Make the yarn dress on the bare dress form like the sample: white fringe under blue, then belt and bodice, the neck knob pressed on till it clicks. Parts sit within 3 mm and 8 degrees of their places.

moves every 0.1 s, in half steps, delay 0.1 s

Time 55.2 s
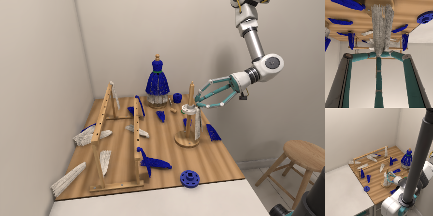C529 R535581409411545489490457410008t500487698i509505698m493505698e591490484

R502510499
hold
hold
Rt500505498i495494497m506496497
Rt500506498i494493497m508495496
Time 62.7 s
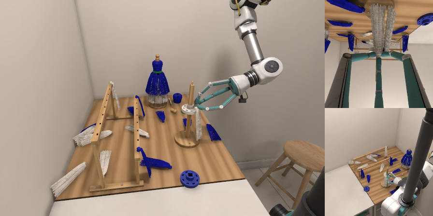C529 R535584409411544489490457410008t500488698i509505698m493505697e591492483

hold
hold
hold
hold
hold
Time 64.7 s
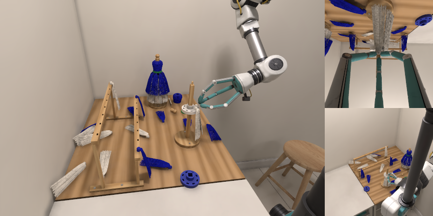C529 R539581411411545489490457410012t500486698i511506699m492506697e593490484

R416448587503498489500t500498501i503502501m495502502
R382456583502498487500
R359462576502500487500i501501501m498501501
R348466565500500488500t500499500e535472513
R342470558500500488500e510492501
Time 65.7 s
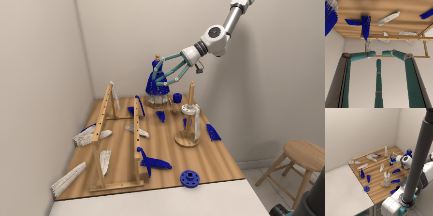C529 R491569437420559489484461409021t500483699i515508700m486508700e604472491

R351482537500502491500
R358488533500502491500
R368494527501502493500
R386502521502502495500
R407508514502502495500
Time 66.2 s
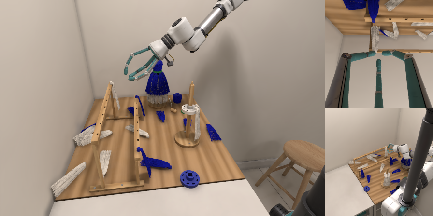C529 R461567444424564489481462410021t500483699i515508700m486508700e592480485

R440508509
hold
R493500499
hold
hold
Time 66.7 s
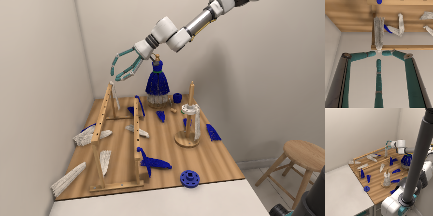C529 R449569446425566490479462410021t500483699i515508700m486508700e584485480

hold
R492508498
R482518496e475514480
R474526494e469518474
R474524494499500503500e469518474
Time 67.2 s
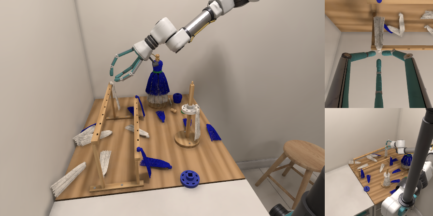C529 R447570446425566490479463410021t500483699i515508700m486508700e582485479

R479518496e476518477
R486512496t500502500i498499500m502499500e480512481
R494506497500500500500i496498499m504498499e486512487
R495504496t500506498i491495497m510494497
Rt500501500i498499499m502499499
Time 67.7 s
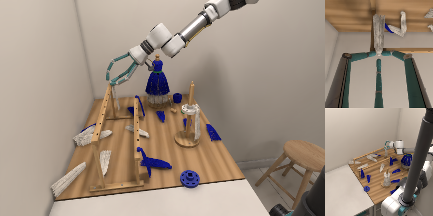C529 R443574445425565489480462410017t500484699i513507700m487507700e578488475

Ri502501501m497501501
Ri504501502m495503502
Rt500501501m501500501
Rt500503501i501500500m504498500
Rt500504500
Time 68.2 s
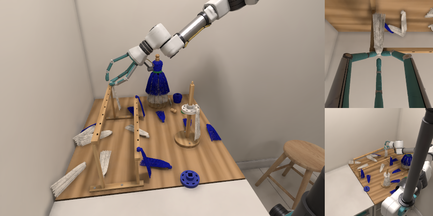C529 R442574445425565490479462410015t500486699i512507700m488507700e578488475

Ri494496498m504498498
Rt500505498i490494497m506496497
Rt500504498i492495498m504497498
Rt500505498i494495498
R503492498t500506498i493494497m504498499
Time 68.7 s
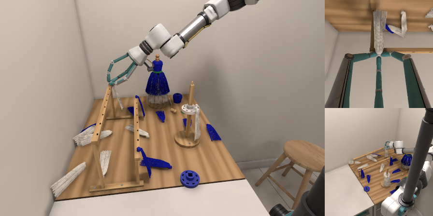C529 R442575445425565490479462410007t500489699i510507699m494503698e578489475

R503484498t500507498i492493497m505497499
R504476500i491492496m505497498
R506472499
R519474501
R528478500
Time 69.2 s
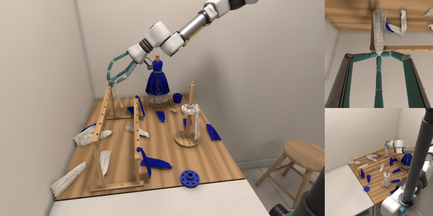C529 R442572445425565490479462410006t500489699i510507699m495502698e578487475

R529486502
R521492500
Ri492491496
hold
hold
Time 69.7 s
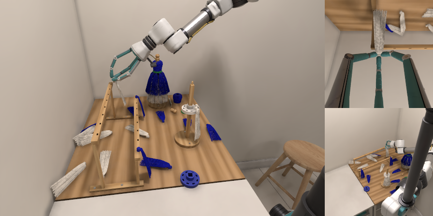C529 R446570446425565490479462410006t500489699i510506699m495502697e581485478

hold
R517472486498494501500
R534446471497486499500
R563422457496478498500
R593416449495470496500
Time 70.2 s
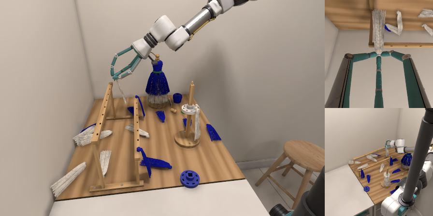C529 R449564442426565485484461409006t500489699i510506699m496502697e585482481

R625440450495464496500
R649470455498460497500t500508497i491490496m504497499
R663500463501458497500t500509497i490489495m505496498
R668520467501458497500t500510496i488488494m507495497
R670532470500458500500t500511496
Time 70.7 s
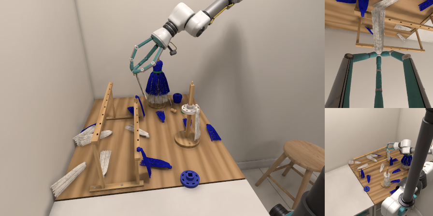C529 R474558434433567468504461408005t500489699i510505699m496502698e599474489

R670540470500458500500
R671544472499458503500t500509497i490489495m504497498
R670546470500460504500i488488494m506496497
R668552464497460506500t500507498i492490496m502498499
R660556458495460507500
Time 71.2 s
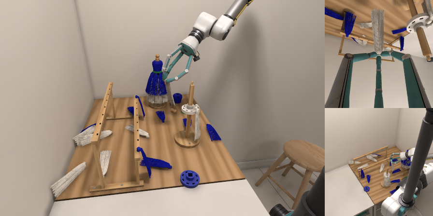C529 R507566429443566451530461413005t500489699i510505699m496502697e616466495

R639562449495464507500
R608562443495470507500t500508497i491491496
R570554444496480505500
R540544452498486504500
R518528467
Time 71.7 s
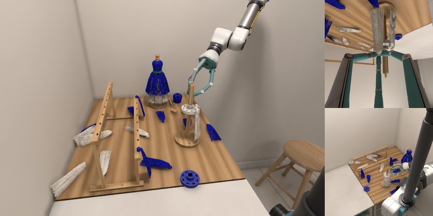C529 R530577419451561438549460422006t500489699i511505699m496502697e625468496

hold
hold
hold
hold
hold
hold
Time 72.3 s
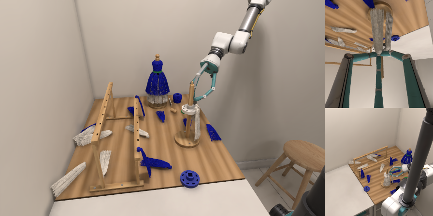C529 R531579416453561437551460424006t500489699i511505699m496502697e624472496

R502500495
hold
hold
Rm501498500
hold
hold
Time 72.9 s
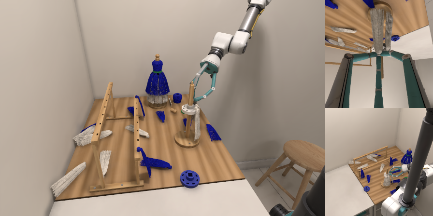C529 R531579416453561437551460424006t500489699i511505699m495502698e624472496

R501502490495500496500
R501506486493500492500
R503508485493500492500
R502508487
R502510492
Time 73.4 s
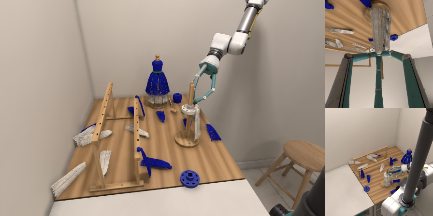C529 R531581414455561435550456425006t500489699i510505699m495502698e620471496

R502510496
hold
hold
R502502496
hold
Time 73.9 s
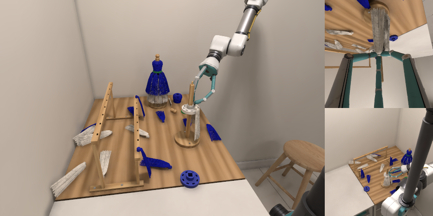C529 R531582414455561434549456425006t500489699i510505699m495502698e619472496

R502500496
hold
Ri490491496m502497499
R502502496
R502506496t500506498i493493497m501498499e484496495
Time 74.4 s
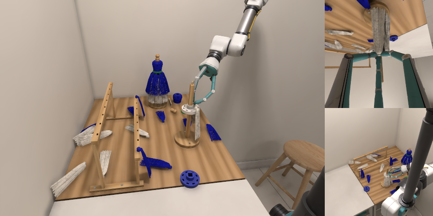C529 R531582414455561434549456425006t500489699i510505699m495501698e619472496

Rt500502500i498498499m501500500
Rt500499500i501500500m500501500
Ri502500500m499501500
R503498498t500501499i501499500m501500500
R505496502t500501500i501499500m500501500
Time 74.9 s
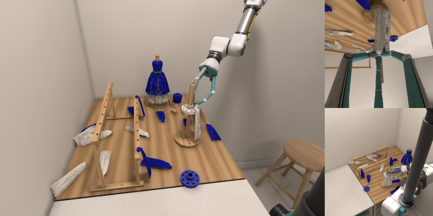C529 R532583414455561434549456425009t500487699i511506700m494502698e618472495

R508490507t500497500i503501500m497502500
R515482514t500495500i505502500m495502500
R521474520i504502500m495503501
R525474527502500499500t500499500i501501500m494504501
R527476531504498500500
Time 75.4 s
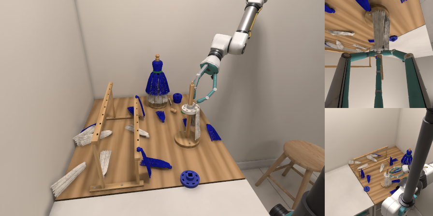C529 R533580417455561435549456425019t500482699i516508700m490505698e620469496

R532478544509498500500m496503501
R541476560515498498500
R557474587526496497500
R571472614535494494500
R580476632544492493500
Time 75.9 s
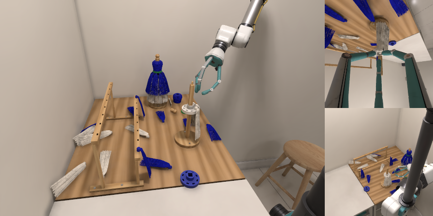C529 R541577430457568440550463422022t500483699i515508700m485508700e625458496

R583480642548490491500
R584482643550488490500
R583484642550488487500
R577486631549488488500
R567490614542490490500
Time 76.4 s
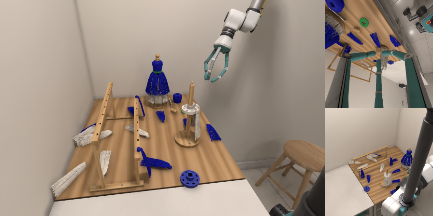C529 R557574459465586463554486417022t500483699i515508700m485508700e631435490

R544492578528494493500
R525496543516496496500
hold
R504498502
hold
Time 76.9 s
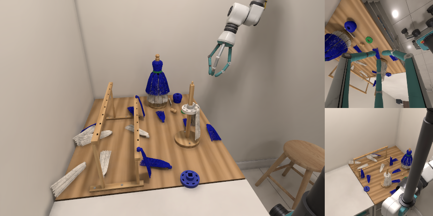C529 R564574473469592476557498418022t500483699i515508700m485508700e632426485

hold
hold
hold
B500500502
B500499508
B499497518
